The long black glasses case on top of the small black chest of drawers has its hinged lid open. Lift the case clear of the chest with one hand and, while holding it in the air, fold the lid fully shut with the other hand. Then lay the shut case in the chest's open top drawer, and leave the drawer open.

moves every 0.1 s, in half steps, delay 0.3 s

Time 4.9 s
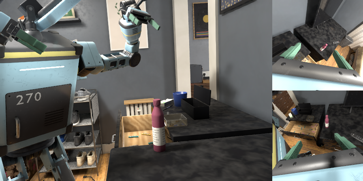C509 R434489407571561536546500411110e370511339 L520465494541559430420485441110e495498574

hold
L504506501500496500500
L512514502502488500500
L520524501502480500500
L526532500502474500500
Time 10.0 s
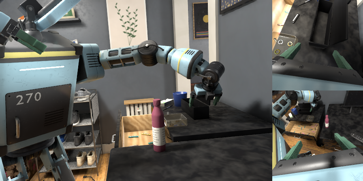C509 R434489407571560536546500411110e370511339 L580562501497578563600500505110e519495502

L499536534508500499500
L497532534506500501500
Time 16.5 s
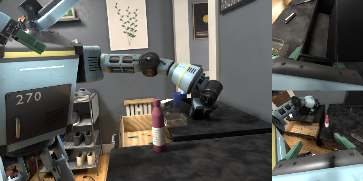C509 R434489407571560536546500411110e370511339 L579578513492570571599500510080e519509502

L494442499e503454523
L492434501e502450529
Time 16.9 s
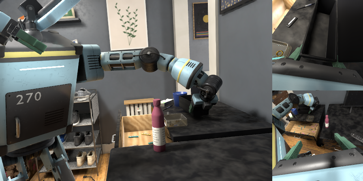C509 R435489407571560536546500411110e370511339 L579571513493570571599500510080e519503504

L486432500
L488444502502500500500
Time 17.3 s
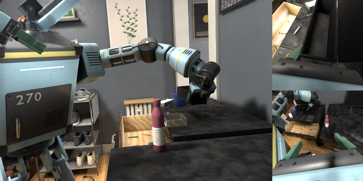C509 R434489407571560536546500411110e370511339 L576556513493570571599500510080e519491511

L498492500
hold
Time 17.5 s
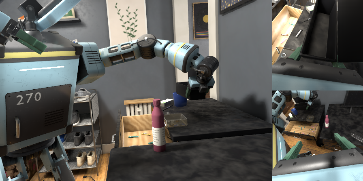C509 R434489407571560536546500411110e370511339 L575552514493570571599500510080e518487513

hold
L500498486502508500500
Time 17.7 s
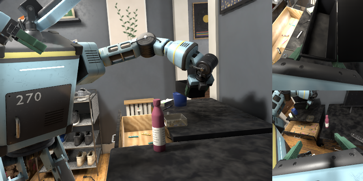C509 R434489407571560536546500411110e370511339 L574549514492570571599500510080e518485514

L503496470502516500500
L502494458502524500500
L501492452502528500500
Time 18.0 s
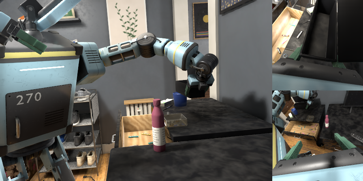C509 R435489407571561536546500411110e370511339 L575549514492570571599500511080e518485514

L499486453500532498500
L496480457500536498500
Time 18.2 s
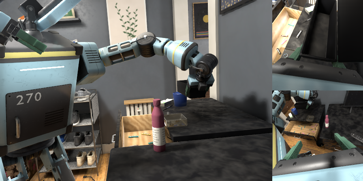C509 R435489407571561536546500411110e370511339 L575549511496570572600500505080e518484513

L494476463500536500500e491472517
L491474468502536500500
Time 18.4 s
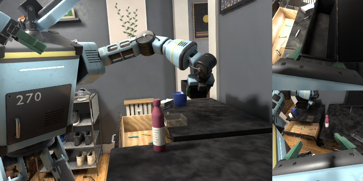C509 R435489407571561536546500411110e370511339 L575548506504569572600501494080e517482511

L490472472502536500500
L488470474500536500500
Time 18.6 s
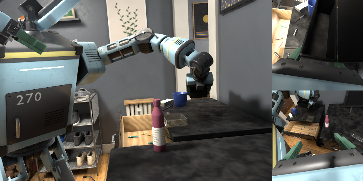C509 R435489406571561536546500411110e370511339 L575547502511570571599500484080e516479511

L486468476500536500500
L485468478500536500500
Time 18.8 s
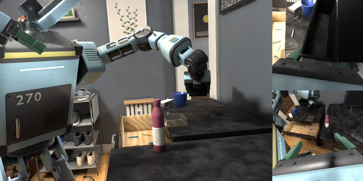C509 R434489407571561536546500411110e370511339 L574544497524569568595500467080e515476514

L485468479500538500500
L483468481500536500500
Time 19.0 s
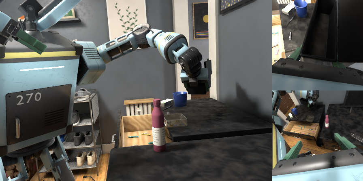C509 R435489407571561536546500411110e370511339 L573542495531569565591500457080e514472517

L483466481500536498500
L481466481502536498500
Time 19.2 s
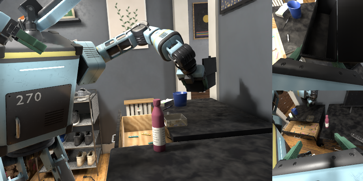C509 R434489407571560536546500411110e370511339 L571537492541570559582500442080e512469520

L480466483502538498500
L480466483500538498500
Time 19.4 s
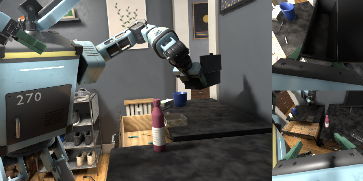C509 R435489407571560536546500411110e370511339 L570535491547570554575500434080e510466524

L481466481500536500500
L479466481500536500500
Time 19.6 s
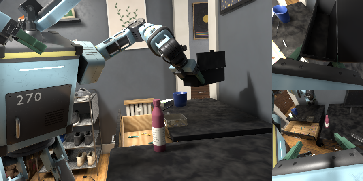C509 R434489407571560536546500411110e370511339 L568531488556570545562500422080e509464528

L479468481500536498500e486506551
L477468480500538498500e486510552
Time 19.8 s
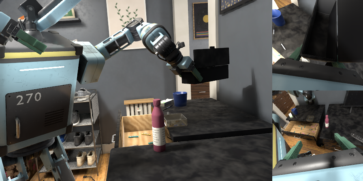C509 R435489406571560536546500411110e370511339 L566528487561569539553500415080e507462534

L474470482500536498500
L472470482500536498500
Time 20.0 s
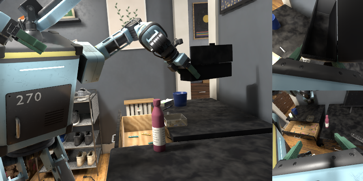C509 R435489407571560536546500411110e370511339 L564524484566570528538500408080e505462538

L473470480500536498500
L473470480500538500500
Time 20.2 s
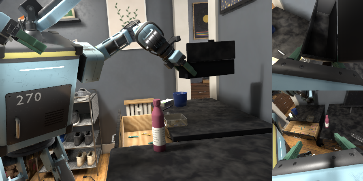C509 R435489407571560536546500411110e370511339 L561521482570570518524500403080e503463544

L470472481500536500500
L468472481500536498500
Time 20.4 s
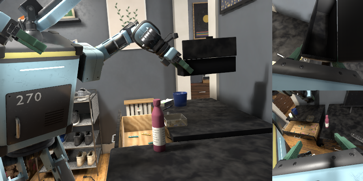C509 R434489407571560536546500411110e370511339 L558518480571570508511500401080e502464549

L468472481500536498500
L468470481498538498500
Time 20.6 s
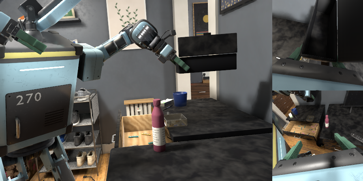C509 R434489406571560536546500411110e370511339 L555515477572570498496501400080e500466553

L468472481498538498500
L468474481500536498500
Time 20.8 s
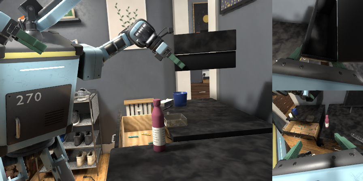C509 R435489407571560536546500411110e370511339 L552512475571570488483501401080e499468557

L465478478500536500500
L461480478500536500500
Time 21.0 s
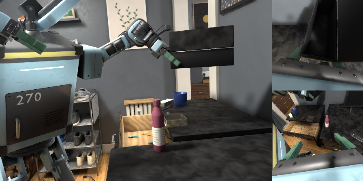C509 R434489406571560536546500411110e370511339 L548509473568570478469501405080e498471561

L459482476498536498500
L457484475498536498500
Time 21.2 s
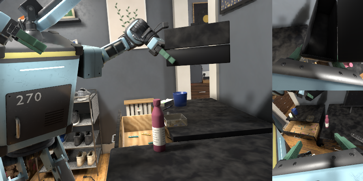C509 R435489407571560536546500411110e370511339 L545506471564570469455501410080e497474564

L456488473498536500500
L454492471500538500500
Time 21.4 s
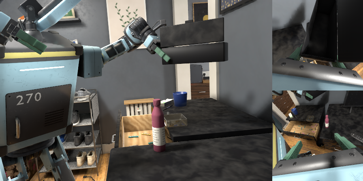C509 R434489406571560536546500411110e370511339 L541504468559570460443501418080e496476566

L452494470500538500500
L450496470498536500500
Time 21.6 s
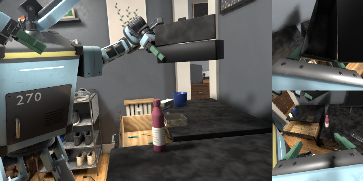C509 R434489407571560536546500411110e370511339 L537503466555570454435501424080e496478567

L446500468498536500500
R500500500500500500460 L443506463498536500500
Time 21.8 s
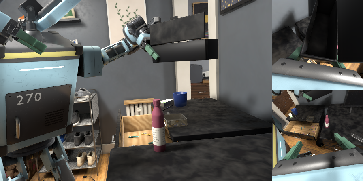C509 R435489407571561536546500411110e370511339 L531502462546570445423501437080e496479567

R507504495495498505460 L436520454498536500500
R516508488489496508460 L429536447498536500500
